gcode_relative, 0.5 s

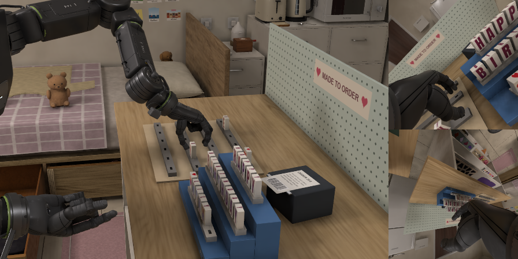R 453 -296 225, 94 23 25, 2 70 -71, 29, tips 12 11 104, 12 68 105, 5 37 62, -9 34 56, -18 33 50. L 537 232 105, 16 5 -99, -94 -29 -17, 36, tips 13 -15 104, 19 -64 106, 5 -64 105, -8 -34 55, -18 -32 50. Base. Camera 650 -930 627, -9 92 -38, 99 10 1

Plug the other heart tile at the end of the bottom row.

T1 G91 G1 X0.2 Y0.4 Z0.0 A0.0 B0.0 C0.0 S29.1
T2 G91 G1 X94.6 Y54.7 Z-8.0 A0.1 B-0.8 C-0.6 S36.5
